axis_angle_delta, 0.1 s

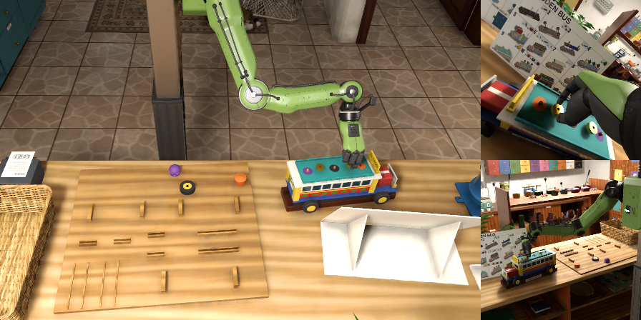R 472 -527 168, 0 -1 -100, 2 -100 1, 7, tips 7 32 124, 19 64 125, 7 44 69, -10 41 62. Base. Camera 1 -1477 1172, 9 69 -72, 100 -8 4

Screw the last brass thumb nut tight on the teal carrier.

position: 0.0 0.1 0.1; rotation: -0.17 -0.79 -0.59 0.2; gripper: 0.0; thumb: 1.2 1.3 -0.4; index: -0.2 -1.1 -0.3; middle: 0.0 0.0 -0.1; ring: 0.0 0.0 0.0
base: 0.0 0.0 0.0
